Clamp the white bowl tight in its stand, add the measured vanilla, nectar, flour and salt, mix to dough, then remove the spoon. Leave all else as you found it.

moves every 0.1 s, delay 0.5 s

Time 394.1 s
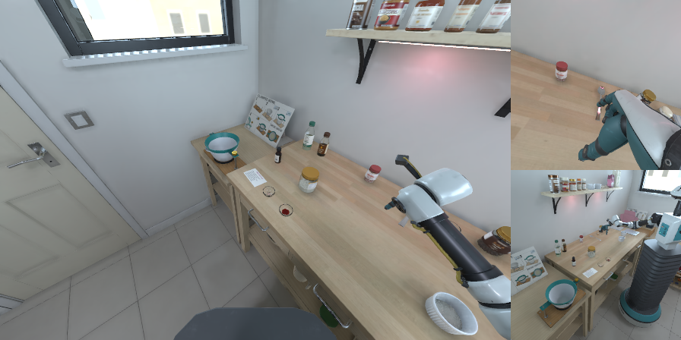C542 R622621346488596523590500544062t515494625i515600626m507543574r490540566l479539559e611600247 E500541

B496496500
hold
hold
hold
hold
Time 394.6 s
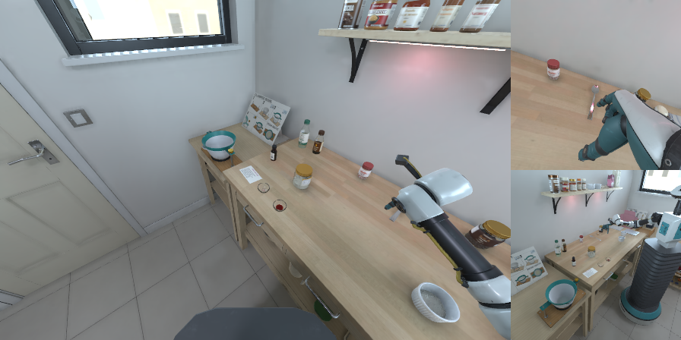C542 R622621346488596523590501544062t515494625i515600625m507543574r490540566l479539559e611600247 E500541

hold
hold
R507502498502504500500
R517505496505509500500
R527509494507514501500
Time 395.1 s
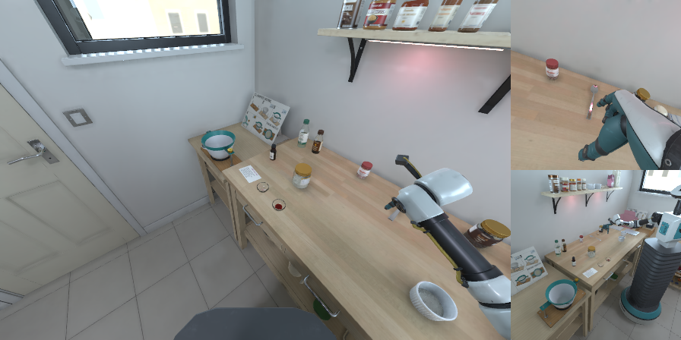C542 R622621346488597523590500544062t515494625i515600625m507543574r490540566l479539559e612600246 E500541

R532512492509517501500
R536514490510518501500
R537514489510518500500
R538513488510518500500
R538514488510518500500
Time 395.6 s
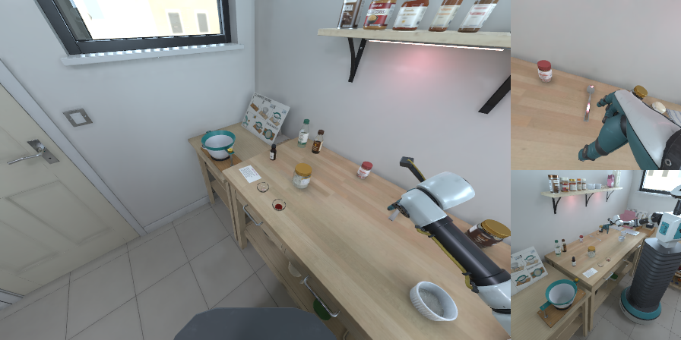C542 R627623345490595528593499536062t515494625i515600626m507543574r490540566l479539559e614597244 E500541

R539514487510518500500
R539515485510518500500
R540515483511517499500
R538515483510516499500
R533513484509515499500
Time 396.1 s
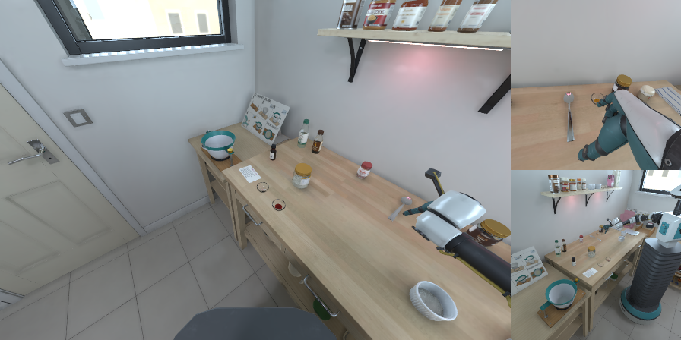C542 R647631341500589546600497505062t515494625i515600625m507543574r490540566l479539559e620583237 E500541

R526510487508512499500
R518506491505508499500
R510503494503505499500
R504500497
hold
